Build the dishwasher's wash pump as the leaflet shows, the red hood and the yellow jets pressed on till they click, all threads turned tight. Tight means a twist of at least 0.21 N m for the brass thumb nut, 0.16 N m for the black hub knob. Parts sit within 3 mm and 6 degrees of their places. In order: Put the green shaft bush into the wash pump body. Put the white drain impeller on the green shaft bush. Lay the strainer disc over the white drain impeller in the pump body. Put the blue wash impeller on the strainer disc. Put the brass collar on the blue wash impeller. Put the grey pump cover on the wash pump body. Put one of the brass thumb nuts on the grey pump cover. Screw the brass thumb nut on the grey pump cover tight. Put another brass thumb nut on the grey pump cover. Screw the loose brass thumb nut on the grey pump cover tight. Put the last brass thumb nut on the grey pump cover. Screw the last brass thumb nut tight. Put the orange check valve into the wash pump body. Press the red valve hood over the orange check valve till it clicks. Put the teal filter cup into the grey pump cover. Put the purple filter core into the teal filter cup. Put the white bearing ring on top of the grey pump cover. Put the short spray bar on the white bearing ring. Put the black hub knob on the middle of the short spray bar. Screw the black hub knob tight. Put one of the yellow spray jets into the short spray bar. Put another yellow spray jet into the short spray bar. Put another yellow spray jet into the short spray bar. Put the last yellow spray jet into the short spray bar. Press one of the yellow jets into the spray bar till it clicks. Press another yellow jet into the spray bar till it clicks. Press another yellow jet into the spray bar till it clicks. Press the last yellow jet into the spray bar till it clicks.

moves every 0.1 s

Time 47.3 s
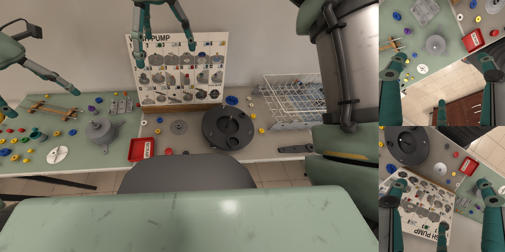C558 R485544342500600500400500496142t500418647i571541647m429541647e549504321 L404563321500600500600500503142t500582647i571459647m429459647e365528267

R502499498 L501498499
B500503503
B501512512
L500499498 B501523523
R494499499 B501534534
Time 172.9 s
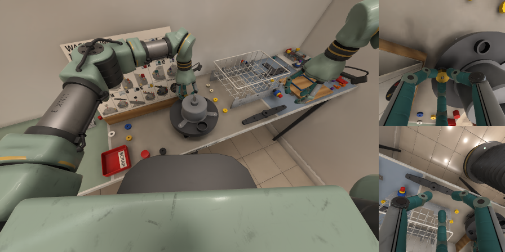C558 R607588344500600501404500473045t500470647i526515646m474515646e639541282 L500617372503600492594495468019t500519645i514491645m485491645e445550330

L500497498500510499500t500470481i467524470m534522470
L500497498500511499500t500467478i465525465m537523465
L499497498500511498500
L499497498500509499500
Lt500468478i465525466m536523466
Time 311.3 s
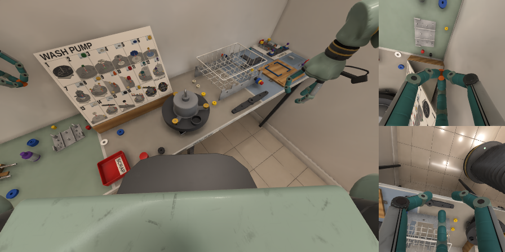C558 R607587345500600501404500473045t500470647i526515646m474515646e639541282 L359571345495599515403492523008t500511646i511494646m489494646e364535269

L571494491500518500500e501496501
L576500490500520499500e502499505
L572503491500520499500e504499510
L550503493499514499500
hold
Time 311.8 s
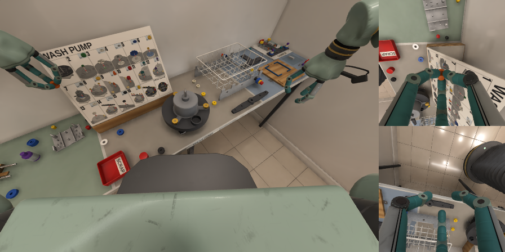C558 R607587345500600501404500473045t500470647i526515646m474515646e639541282 L390571342499599516413492549008t500511646i511494646m489494646e364534270

L505500499500502499500
Lm513508492
hold
hold
hold
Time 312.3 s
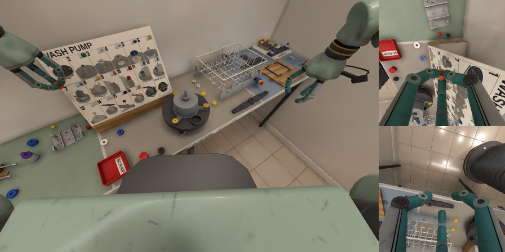C558 R607587345500600501404500473045t500470647i526515646m474515646e639541282 L392571342500599515414492551008t500511646i511494646m489494646e365534271

L528500496500508500500
L555502493500516500500
L574504491500522500500
L577505491500523500500
L577505494500523500500
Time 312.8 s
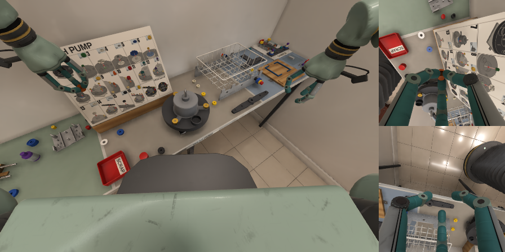C558 R607587345500600501404500473045t500470647i526515646m474515646e639541283 L411573340503599515426492567008t500511646i511494646m489494646e368533279

L575505499500523500500
L574505507500523499500
L574505514500524499500e541494552
L573505521500523499500e548492552
L571506526500523499500e554495551
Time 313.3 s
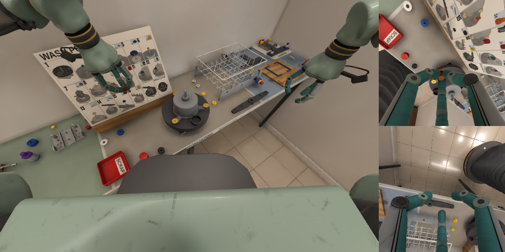C558 R607587345500600501404500473045t500470647i526515646m474515646e639541282 L446575342508599513456492589008t500511646i511494646m489494646e385530301

L569506530500522499500
L567506533500522499500
L566506536501521500500
L564508537501521500500
L562511536501520500500
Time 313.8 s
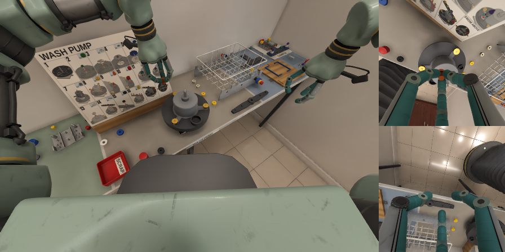C558 R607588344500600501404500473045t500470647i526515646m474515646e639541282 L481579359512599508493493599008t500511646i511494646m489494646e413529320

L558516534501518499500
L551522530501515499500
L543527526501513499500
L533533521501512500500
L525539516501511500500
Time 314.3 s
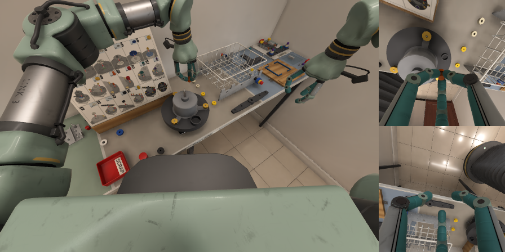C558 R606588344500600501404500473045t500470647i526515646m474515646e638541282 L505590372514599504518493598008t500511646i511494646m489494646e439535328

L515545509501510500500
L508546505501509499500
L502538501501506499500i486507492m513508492
L500527500501504500500
L499515498
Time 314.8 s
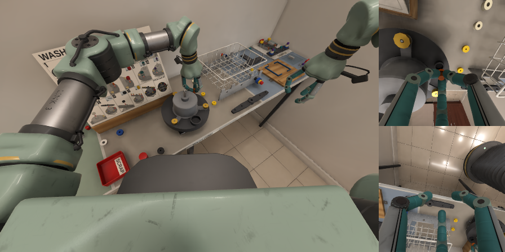C558 R606587344500600501404500473045t500470647i526515646m474515646e638541282 L510609375515599503530493595008t500511646i511494646m489494646e445547330

L499507498
L499502498
hold
L498499499
hold
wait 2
